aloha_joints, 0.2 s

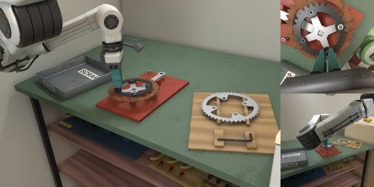R joints -95 61 89 122 -65 -105 -162, 622 175 83, 0 0 -100, -64 -77 0, 11. Torso joints 524. Base. Camera 131 -680 575, 49 72 -48, 80 -60 -9
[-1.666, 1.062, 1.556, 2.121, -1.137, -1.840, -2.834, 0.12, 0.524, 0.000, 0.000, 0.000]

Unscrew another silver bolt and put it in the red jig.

[-1.664, 1.067, 1.554, 2.122, -1.143, -1.840, -2.819, 0.00, 0.524, 0.000, 0.000, 0.000]
